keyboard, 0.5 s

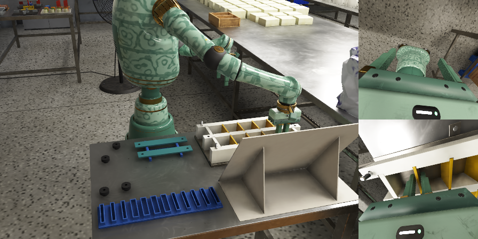R 403 694 1156, 0 100 -1, -97 0 -23, 15. L 245 709 1802, 0 100 0, 24 0 -97, 110. Base. Camera 1545, 0 47 88, 100 -1 0

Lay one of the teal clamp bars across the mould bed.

R> d1 r22 w1
